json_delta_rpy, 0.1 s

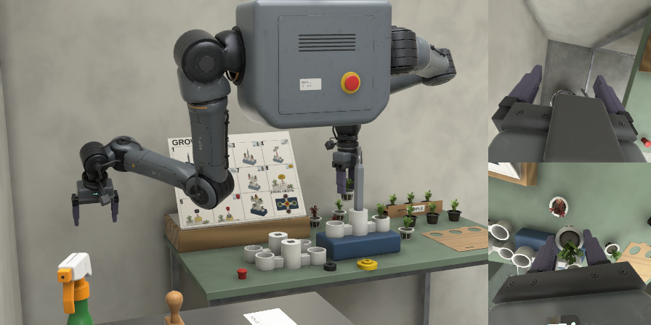R 442 -332 168, 0 0 -100, 42 -91 0, 47. L 448 460 151, 43 0 -90, 0 -100 0, 94. Base. Camera -1333 606 624, 93 -31 -18, -32 -95 -2

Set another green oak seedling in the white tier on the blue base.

{"right": {"position": {"x": -13.7, "y": 19.6, "z": 1.0}, "rotation": {"roll": 0.0, "pitch": 0.2, "yaw": 7.6}}}
